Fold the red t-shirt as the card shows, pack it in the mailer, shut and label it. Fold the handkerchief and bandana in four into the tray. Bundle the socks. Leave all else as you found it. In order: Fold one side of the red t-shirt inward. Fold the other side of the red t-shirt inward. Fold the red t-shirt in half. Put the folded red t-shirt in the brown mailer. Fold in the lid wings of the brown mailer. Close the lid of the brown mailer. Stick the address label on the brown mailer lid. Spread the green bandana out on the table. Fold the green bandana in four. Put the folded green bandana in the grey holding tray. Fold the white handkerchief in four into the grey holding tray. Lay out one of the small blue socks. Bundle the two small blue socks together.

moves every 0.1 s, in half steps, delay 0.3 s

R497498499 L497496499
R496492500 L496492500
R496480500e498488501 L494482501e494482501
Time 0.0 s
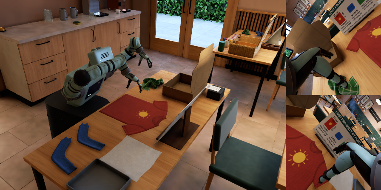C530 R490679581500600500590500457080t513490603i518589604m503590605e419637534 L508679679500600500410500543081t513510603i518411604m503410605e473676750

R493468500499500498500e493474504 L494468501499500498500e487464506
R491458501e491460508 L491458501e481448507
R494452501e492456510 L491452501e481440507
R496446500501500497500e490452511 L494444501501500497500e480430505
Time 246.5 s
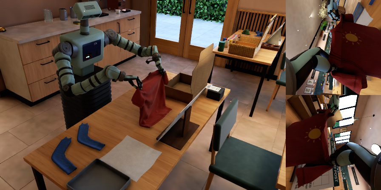C530 R496670563551578465583464541000t511537605i518543606m502544605e388676564 L538670624551578465509536593000t509462603i518461605m502457608e501667729

R468532521505500509500 L470532521504500507500
R469532522505500506500e478522511 L469532522505502509500
R470532521505500506500e479522513 L469532522507502507500
R469532519505500509500e478516509 L469532522505500506500
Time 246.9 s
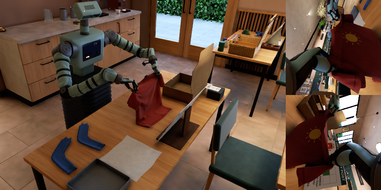C530 R489678567547582468585467541000t511537605i518543606m502544605e382679565 L532678629548582468507533594000t509462603i518461605m502457608e498671734

R468532521504500507500 L468532521504500507500
R469532522505500506500 L469532519504500507500
R470532521505500506500 L470532521505500506500
R469532519504500507500 L470532521505500506500
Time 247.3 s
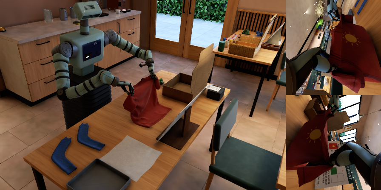C530 R483686572543586471587470539000t511537605i518543606m502544605e377684568 L525686634543585470506530595000t509462603i518461605m502457608e495674739

R470532521504500507500 L472532522505500509500
R472534522504500507500 L470532524504500507500
R470534524504498507500 L470532524505500506500
R472532522505498506500 L472532522505502506500
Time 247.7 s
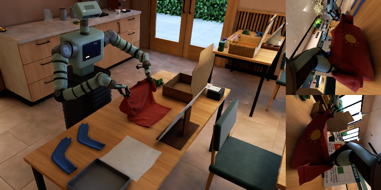C530 R475695577538589474589473538000t511537605i518543606m502544605e371687570 L518695639538589474504527596000t509462603i518461604m502457608e492676743

R473528521505500506500 L473530521505502506500
R476526518502500506500 L478526520504500504500
R481520514501500504500 L482520516501500504500
R487512509503500503500 L488512511501500504500
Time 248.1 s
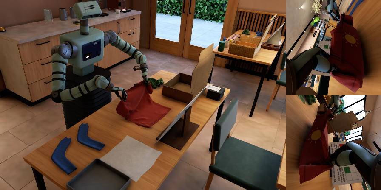C530 R470702582534591477589476538000t511537605i518543606m502544605e366690573 L512702643534591476503524597000t509462603i518461604m502457608e488679748

R493506504 L494504505
L497500503
R499498501
R499496501
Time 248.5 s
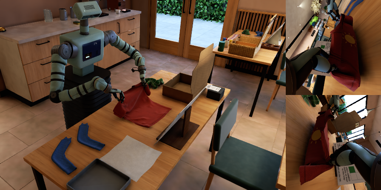C530 R466707585531593479590478537000t511537605i518543606m502544605e363691574 L509706646531592478503522597000t509462603i518461604m502457608e486680750

hold
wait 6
R502498509 L502498509
R506500519 L506498519
R508500527e519514518 L508500527503500500500
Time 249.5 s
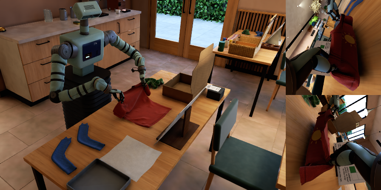C530 R466707585531593479590478537000t511537605i518543606m502544605e363691574 L509707646531592478502522597000t509462603i518461604m502457608e486680750

R509500532e519516521 L509502532
R504502529 L504506529
R500504521499500501500 L494512524
R492504512 L483516517e481510514
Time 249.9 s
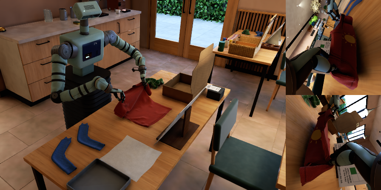C530 R469707590531593479590478537000t511537605i518543606m502544605e366694578 L511707652531593479502521598000t509462603i518461604m502457608e486677755

R487504506 L477522513e477518510
R484504503 L474524510e477518510
R486504499 L473524508e477518507
R486500494 L471522504
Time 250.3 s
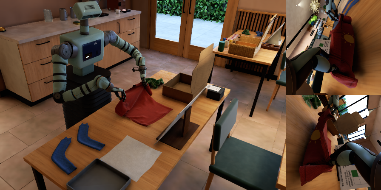C530 R468709593531593478590479537000t511537605i518543606m502544605e366695580 L509711655531593479502521598000t509462603i518461604m502457608e481678759

R484498491 L470520497500498500500
R482500486 L468518491499496501500
R481498482 L467518490499496501500
R481498482 L467518490499496501500
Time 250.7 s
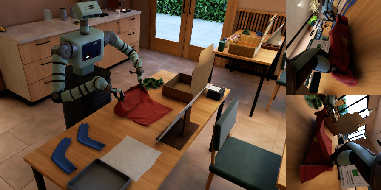C530 R465710593531593478590479537000t511537605i518543606m502544605e362695579 L503717657531593479502521598000t509462603i518461604m502457608e476683759

R483498483 L468518488499496501500
R482498486 L468518491499496501500
R484500488 L466520492499496501500
R487500488 L466520492499494501500
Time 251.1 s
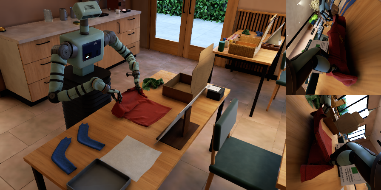C530 R461710589531593478590479537000t511537605i518543606m502544605e358693577 L496721654531593479499523597000t509462603i518461604m502457608e469690757

R487500488 L468520494499494501500
R488502492 L470520497499494501500
R489502497 L472520498497492500500
R490502498 L474520501497492500500
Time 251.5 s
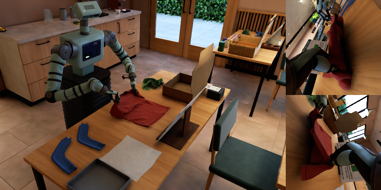C530 R458711586531593478590479537000t511537605i518543606m502544605e354692576 L489726652531593479494524597000t509462603i518461604m502457608e461696755

R492502500 L477520504499494501500
L483516505499494501500
R496500501 L488510505499496501500
L496504504499498501500
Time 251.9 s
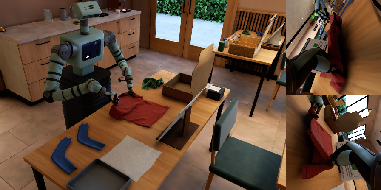C530 R456712585531593478590479537000t511537605i518543606m502544605e352691576 L483731652531593479489525596000t509462603i518461604m502457608e451700754

hold
L499498501
hold
hold
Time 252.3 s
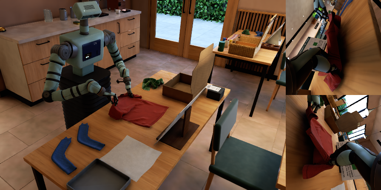C530 R456712585531593478590479537000t511537605i518543606m502544605e351691576 L481734652531593479486526596000t509462603i518461605m502457608e448700755

hold
R497502505
R494506511 L500498503500498500500
R491512516 L501498504497494500500
R489516521501500499500 L500496506496494501500
R489518523 L500498506499494501500
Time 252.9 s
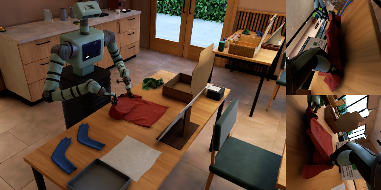C530 R455713585531593478590479537000t511537605i518543606m502544605e351692577 L481734652531593479486526596000t509462603i518461604m502457608e448701755

R491520526 L501498507499494501500
R493520528503502500500 L504498507499494501500
R495518531503504500500e495524539 L504498507497494500500
R497518532501506499500 L501498507497494500500
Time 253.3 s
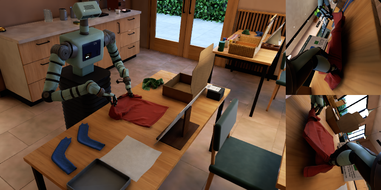C530 R453717590531593479590478537000t511537605i518543606m502544605e348695582 L482734653531593479481527594000t509462603i518461604m502457608e445701755

R500518533501508499500 L501498507499494501500
R498518534503510497500 L504498507499494501500
R497518532503510497500 L504498507499494501500
R495518531503510497500 L502498509499494501500
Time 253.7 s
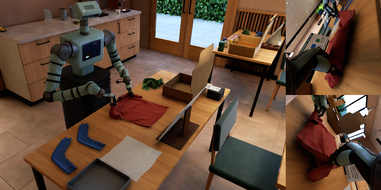C530 R453722597531593479591477533000t511537605i518543606m502544605e347700591 L482734655531593479477529593000t509462603i518461605m502457608e442701755

R494518532503512497500 L501498510499494501500
R491520532504514496500 L500498508496494501500
R490520528504516496500 L501498507496492501500
R489518523504518496500 L501498507497490503500
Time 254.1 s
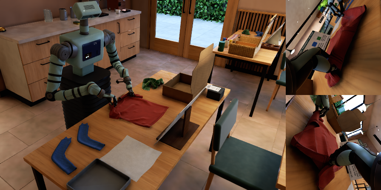C530 R452727604531593479593475525000t511537605i518543606m502544605e346704603 L483734656531593479472530591000t509462603i518461605m502457608e440701756

R488518519506518495500 L500498508497490503500
R488516513504516496500 L498498507497492500500
R491510508503512497500 L498498504497492500500
R496504504501508499500
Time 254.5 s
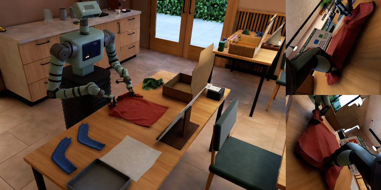C530 R450732609531593479595471512000t511537605i518543606m502544605e342706617 L484735658531593479466531589000t509462603i518461605m502457608e435702756

L500498500
hold
hold
hold
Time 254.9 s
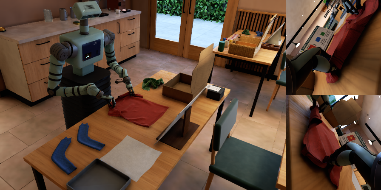C530 R449734611531593478595469504000t511537605i518543606m502544605e341706623 L484735658531593479462533587000t509462603i518461605m502457608e433702755

hold
R497498500503504497500 L500496503499496501500
R495498497504510496500 L501496504496490501500
R492498494504516496500e492498521 L500498506493484501500
R489498494506520495500e490496519 L500498508493482501500
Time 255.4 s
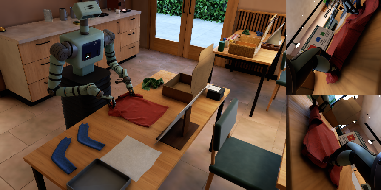C530 R449734611531593479595468503000t511537605i518543606m502544605e341706623 L484735659531593479461533586000t509462603i518461605m502457608e432702755

R486500491507524493500e487496525 L501498510490478501500
R485500489508526491500e487494530 L499498511487476501500
R484500491508526491500e488494535 L498498510487476501500e443498478
R486498491508526491500e491494538 L500498508489476499500e454496482
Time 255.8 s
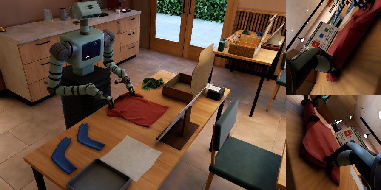C530 R447735609532592479593465487000t511537605i518543606m502544605e339705628 L484735660533592477449538578000t509462603i518461604m502457608e422703752

R485498489508526491500e492492536 L498500510489478499500
R484500491508526491500e492492536 L497498508487480501500e458494483
R484500491506524492500e494492532 L497498508487480501500e468494488
R485498492505522493500e494494527 L498500507489484499500e470494487
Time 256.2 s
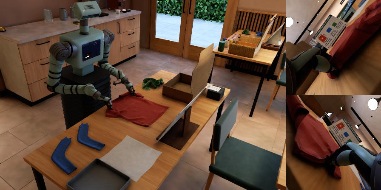C530 R444735607534591478585460467000t511537605i518543606m502544605e336704635 L484735662537589475437544564000t509462603i518461605m502457608e411702748

R488498492505518493500e496494520 L498500504492488500500
R492498494503512495500e498496515 L497498503494490500500
R496498498500506497500e500498508
Re500500503
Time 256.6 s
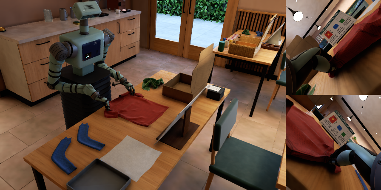C530 R440735605536590476575457451000t511537605i518543606m502544605e335702641 L484735664540587472429549550000t509462603i518461604m502457608e404701744

L501498501
hold
hold
hold
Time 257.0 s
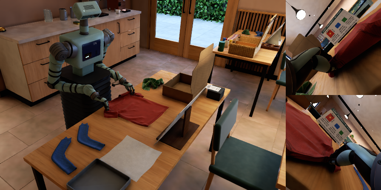C530 R440735604536590475574456449000t511537605i518543606m502544605e334702642 L484735664541587472428549549000t509462603i518461604m502457608e402701743

R501498499
L501498499
hold
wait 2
Rt506531483i497479489m502491495 Lt508472484i497519489m502514491
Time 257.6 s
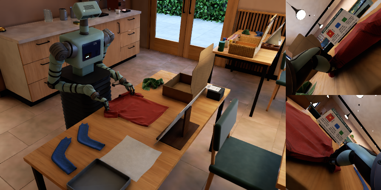C530 R440735604536590475574456450000t511537605i518543606m502544605e335702642 L484735664541587472428549549000t509462603i518461604m502457608e402701743

Rt503511494i499496496m501503498 Lt505491495i499502498m501500496
Rt502485500i499515500m501512499 Lt504515501i500482501m501486499
Rt502477501i499516500m501516500 Lt504524501i500476501m500479498
Rt502472500i499521499m501518500 Lt505528501i499476500m501480498
Rt500484500i500512500m500512501 Lt501516500m500489498
Rt500494499m500506500 Lt500507500i500495499m500496499
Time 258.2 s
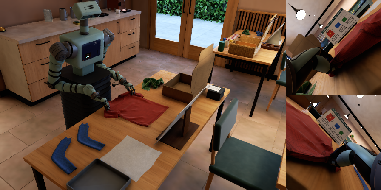C530 R440735604536590475574456450005t512533604i518551605m503551604e335702642 L484735664541587472428549549004t511467603i518452605m503449607e402701743

Ri500501500m500501500 Lt500505501i500499500
Rt500498500
Lt499506501i500501501
Rt500497500
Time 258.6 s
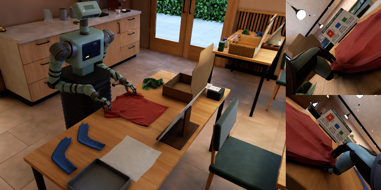C530 R440735604536590475574456449039t513514604i518566605m504566605e335702642 L484735664541587472428549549038t513484604i518434605m503434605e402701743

Lt499507500
hold
Lt499508500
Rt499497501
Lt499509501
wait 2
R497500500501500501500 L494500500501500501500t499510500
R496500501503500503500e495500488 L487500498504500504500
R491498502502502506500t499496500e493500483 L483500496507500507500e504500504
R489498502505502509500e493500483 L481500493508500509500e511502506
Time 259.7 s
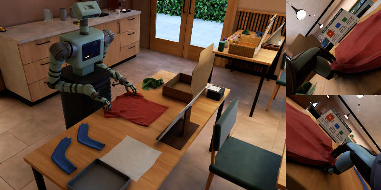C530 R440735604536590476574456449039t513514605i518566605m504566605e335702642 L484735664540587472428549549038t513485605i518435606m503434605e402701743

R489498502506500510500t500496500e495502483 L478500487508500512500t501507500e513504502
R490498501506500510500e497502481 L477498483508500512500e514506498
R489496499508500512500e498502480 L477498480508500512500t502505501e517508495
R489494499508500512500e498502480 L477498477508500512500t502502501e519510491
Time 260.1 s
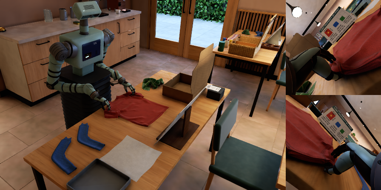C530 R438735605531592478576462447041t512512605i518566605m504566605e333702638 L480735663535591476425542551042t511489604i518435606m503434605e403701744

R489494499508500512500t500502500e501504480 L479498479508500512500t502500501e514510485
R490490501508500512500e504504483 L480498483509500513500t502498500e509508484
R490486501508500512500e506504486 L478498490510500518500t501496500e511508485
R490480501508500512500t500502500e509504489 L473498497513502521500t500495499e512506487
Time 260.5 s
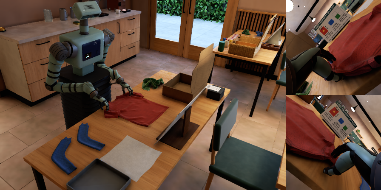C530 R435735605523596484579472445043t512510605i518566605m504566605e333703633 L475735658527595482422532554046t512493605i518435606m503434605e407703741

R493474501508500512500e515506490 L473500503514502522500t499496499e512506487
R496470498506500510500e518508490 L474500507516500524500e511506485
R499472499507500507500e520508493 L477500510516500524500t499499500e511506482
R500472497507500507500e523508493 L478500511516500524500t500499500e511506482
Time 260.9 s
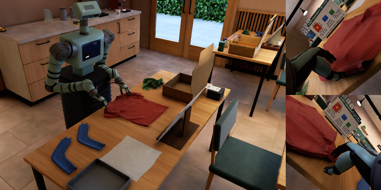C530 R432732605514598490581482444040t513513605i518566605m504566605e335704631 L469735657514599491419516556042t513489605i518435606m503434605e409705738

R503476497504500507500e523508490 L481500512516500521500e509506484
R504478496502500506500e522508489 L482500510513500518500e509504484
R503482497e518506487 L485500508510500515500e508504488
R503486497501500501500e512504487 L490498506508500512500e505502490
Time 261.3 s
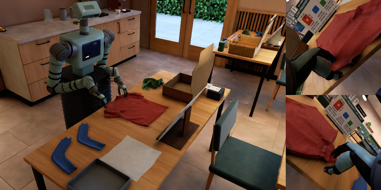C530 R432726605508600495582490443040t513513605i518566605m504566605e339706629 L463736660496600503418495557040t513487604i518435606m503434605e412706735

R501492499501500501500e506502492
hold
Li500500499
hold
